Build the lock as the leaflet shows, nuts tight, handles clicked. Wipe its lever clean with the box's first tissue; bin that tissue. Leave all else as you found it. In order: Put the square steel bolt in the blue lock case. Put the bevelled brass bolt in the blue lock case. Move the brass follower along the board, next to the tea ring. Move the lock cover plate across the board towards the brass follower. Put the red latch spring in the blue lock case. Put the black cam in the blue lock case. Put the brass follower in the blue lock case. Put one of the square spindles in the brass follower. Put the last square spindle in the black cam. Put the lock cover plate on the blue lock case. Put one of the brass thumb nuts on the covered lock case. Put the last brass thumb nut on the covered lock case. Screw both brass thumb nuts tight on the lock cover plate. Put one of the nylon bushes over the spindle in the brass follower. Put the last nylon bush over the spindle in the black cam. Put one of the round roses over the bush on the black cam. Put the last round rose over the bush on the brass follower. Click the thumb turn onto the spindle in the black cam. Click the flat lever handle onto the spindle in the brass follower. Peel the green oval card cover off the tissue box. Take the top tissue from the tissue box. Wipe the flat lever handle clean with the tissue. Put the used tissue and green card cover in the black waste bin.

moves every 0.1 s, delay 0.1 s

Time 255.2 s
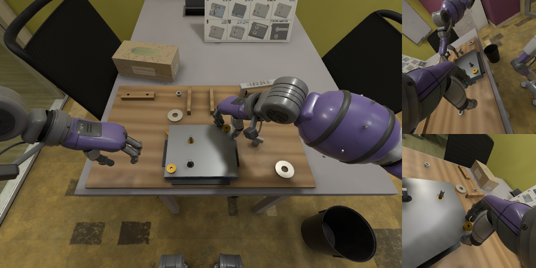C558 R517612324499600500435499576041t513517624i524573626m506574625r490540566e597566267 L450599292500600500403500474038t515480624i523427625m506427625r490460566e373528242 E500558

R507487495500498499500 L507502518500491500500t500499500i500501500m500501500r500501500
R518485487500496499500 L511504530500485500500t500502500i500499500
R529489479500493500500t500494500i500506500m500506500 L514505540500480500500r500500501e512500534
R538495472499491501500t500489500i500512500m500512500 L517505546500477500500e516498540
R543499469499490501500t500486500i500515500m500514500 L518505549501476500500e519503540
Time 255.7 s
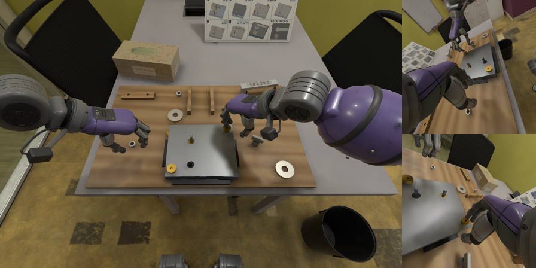C558 R524606319500600501430500571041t515519624i524575626m506575625r490540566e605561262 L454601305500600500411500454035t515478624i523428625m506428625r490460566e377529252 E500558

R544501468500490500500m500510500 L518505551501475500500
R543500469500490500500 L517505550501475500500
R543500469499489500500 L517506550501475500500
R539503472499490500500 L518506551501475500500
R531509478500493500500 L518506551501475501500e535509535
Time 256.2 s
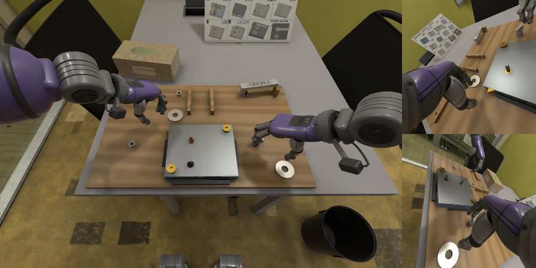C558 R548606302500600501417500556070t515505624i524589626m507589625r490540566e621540240 L464603332500600499442500419036t515479624i523427625m506428625r490460566e389533274 E500558

R520513486500496500500 L517506550501475501500
R510514493 L518505552501475500500
R502511498499499500500 L516506548501477500500
R500505500 L515506544501478501500
L511508532501484501500e536506516
